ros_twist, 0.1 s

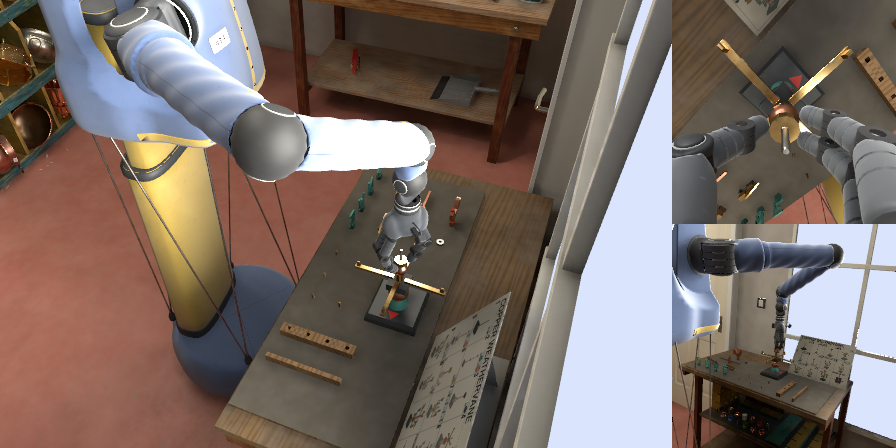R 680 -252 216, -2 -2 -100, -79 -62 3, 31, tips 0 -28 176, 15 26 178, -15 26 178. Base. Camera 887 -1278 1413, -24 65 -72, 95 32 -3

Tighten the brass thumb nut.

twist: {linear: {x: -0.009, y: 0.002, z: 0.003}, angular: {x: 0.03, y: 0.04, z: 1.86}}
gripper: {position: 0.031}
thumb: {thumb_x: 0.000, thumb_y: 0.000, thumb_z: 0.000}
index: {index_x: 0.000, index_y: 0.000, index_z: 0.000}
middle: {middle_x: 0.000, middle_y: 0.000, middle_z: 0.000}
cmd_vel: {linear: {x: 0.000, y: 0.000}, angular: {z: 0.00}}
